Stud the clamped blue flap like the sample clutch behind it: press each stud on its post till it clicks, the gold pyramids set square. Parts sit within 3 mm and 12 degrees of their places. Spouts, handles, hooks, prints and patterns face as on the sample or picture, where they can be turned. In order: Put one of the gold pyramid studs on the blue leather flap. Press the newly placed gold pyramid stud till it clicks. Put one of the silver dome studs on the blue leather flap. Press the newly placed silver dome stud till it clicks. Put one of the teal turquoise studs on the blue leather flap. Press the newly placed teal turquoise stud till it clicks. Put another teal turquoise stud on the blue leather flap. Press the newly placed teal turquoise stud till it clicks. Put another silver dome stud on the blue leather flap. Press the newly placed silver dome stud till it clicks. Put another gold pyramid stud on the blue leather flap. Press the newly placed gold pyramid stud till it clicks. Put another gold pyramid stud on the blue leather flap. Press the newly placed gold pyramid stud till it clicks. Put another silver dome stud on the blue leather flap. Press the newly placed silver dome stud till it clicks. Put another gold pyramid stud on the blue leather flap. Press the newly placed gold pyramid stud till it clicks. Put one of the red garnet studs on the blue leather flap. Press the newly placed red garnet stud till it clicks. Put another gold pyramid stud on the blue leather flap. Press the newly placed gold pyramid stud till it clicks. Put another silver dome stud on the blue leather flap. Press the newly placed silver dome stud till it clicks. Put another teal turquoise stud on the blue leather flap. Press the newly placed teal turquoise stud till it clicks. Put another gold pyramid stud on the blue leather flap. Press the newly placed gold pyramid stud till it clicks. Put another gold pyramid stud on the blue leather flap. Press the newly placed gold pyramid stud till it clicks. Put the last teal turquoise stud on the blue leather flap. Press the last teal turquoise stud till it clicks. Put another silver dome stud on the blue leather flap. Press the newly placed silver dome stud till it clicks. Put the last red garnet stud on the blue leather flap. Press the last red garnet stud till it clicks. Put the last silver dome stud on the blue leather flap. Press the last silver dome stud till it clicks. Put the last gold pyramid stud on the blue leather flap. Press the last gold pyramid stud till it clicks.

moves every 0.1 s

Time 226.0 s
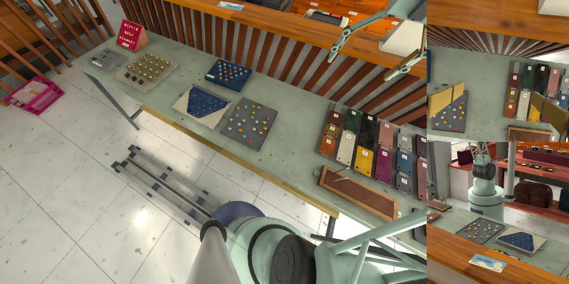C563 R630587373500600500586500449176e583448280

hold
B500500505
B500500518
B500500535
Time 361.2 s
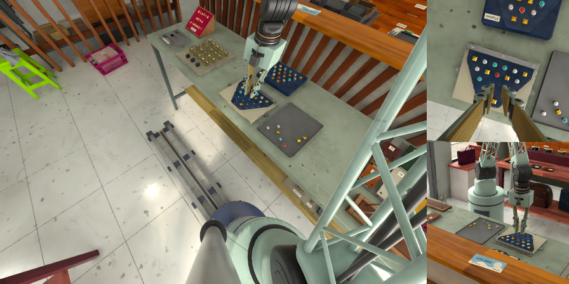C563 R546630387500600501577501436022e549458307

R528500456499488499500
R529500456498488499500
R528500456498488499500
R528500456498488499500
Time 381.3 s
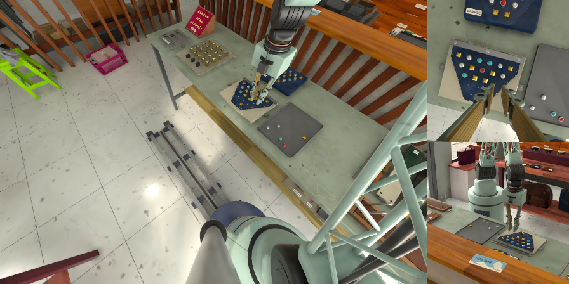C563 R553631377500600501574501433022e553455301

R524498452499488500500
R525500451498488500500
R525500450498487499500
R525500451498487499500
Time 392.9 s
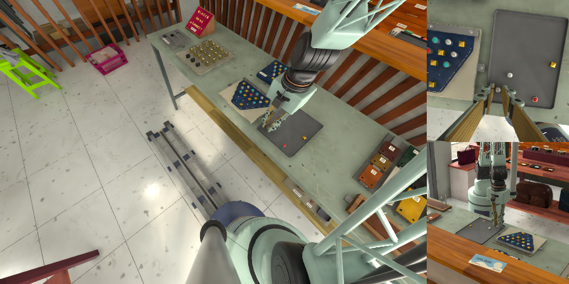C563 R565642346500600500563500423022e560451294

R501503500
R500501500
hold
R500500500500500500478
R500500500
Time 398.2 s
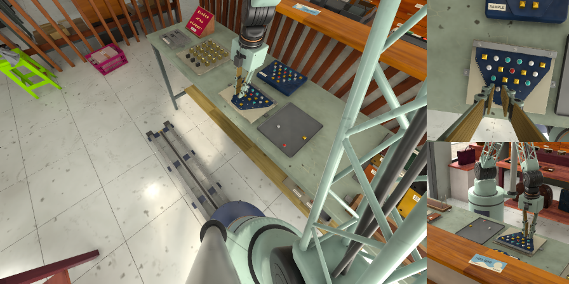C563 R533636395500600500563500423021e542465316

hold
hold
hold
hold
R500504500
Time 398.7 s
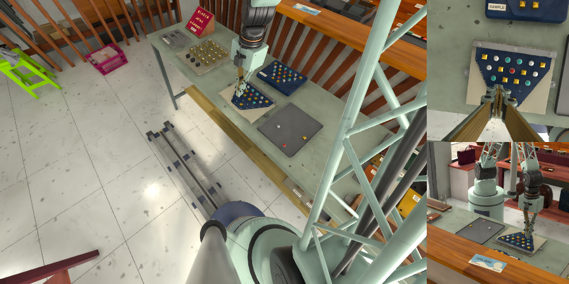C563 R533636395500600500563500423000e542465316

R500508500
R500511501
R500513500
R500517500
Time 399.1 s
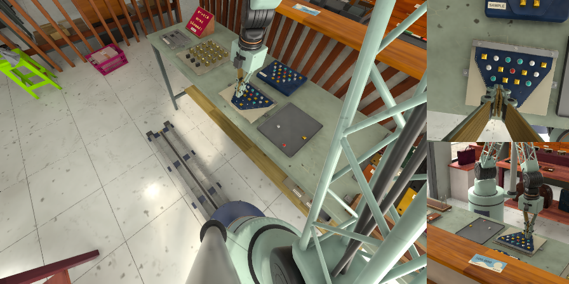C563 R533638395500600500563500423000e541465317

R500521500
hold
hold
R500506500
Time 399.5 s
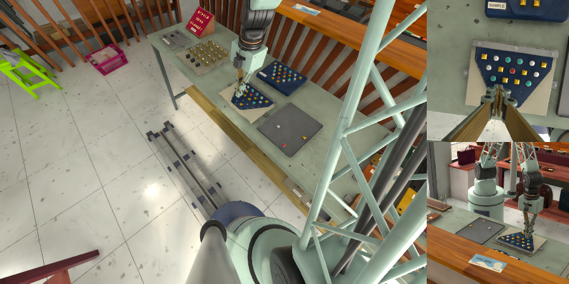C563 R533638395500600500563500423000e541466317

R501492499500500500516
R505484492500500500500
R511481483
R518487472
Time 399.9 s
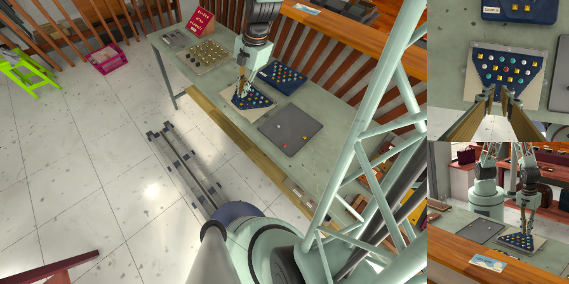C563 R536632389500600500563500423022e543461311

R524491463
R526494458
R528497456
R528499456
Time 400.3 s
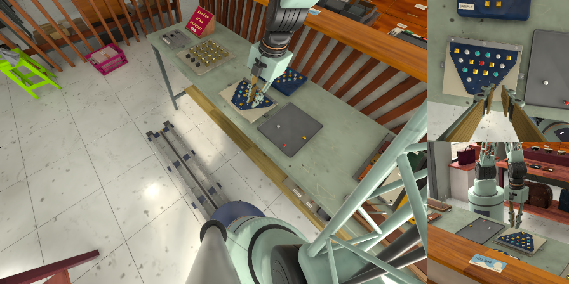C563 R548630371499600502563502423022e550453299

R528500456
R528500456
R529500455
R529500455
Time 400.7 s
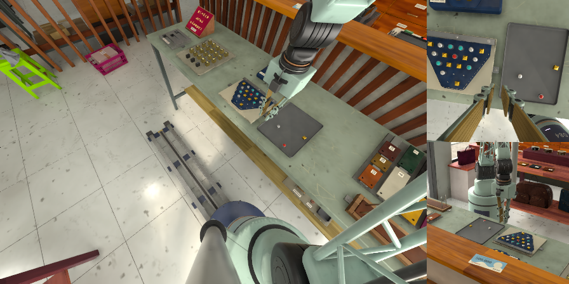C563 R561630352499600502563502423022e556448287

R529500455
R528501456
R528502457
R526505460
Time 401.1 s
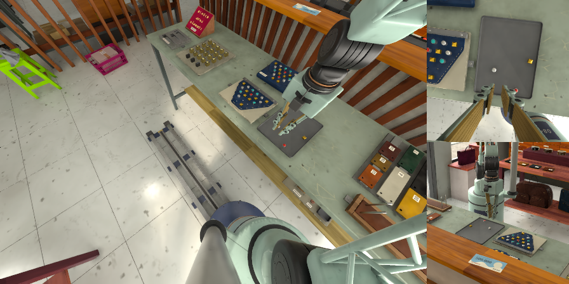C563 R573631334499600502563502423022e562443277

R522507465
R517510474
R512511481
R506512491
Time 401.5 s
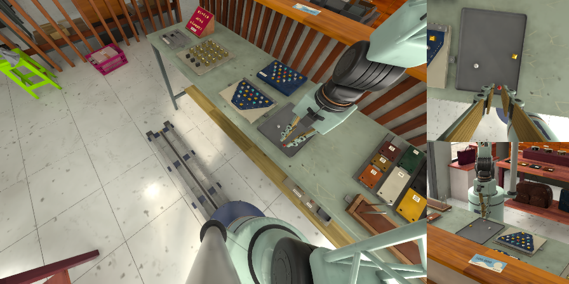C563 R580634324499600501563502423022e567443274

R502509497
R501506500
R500502500
hold
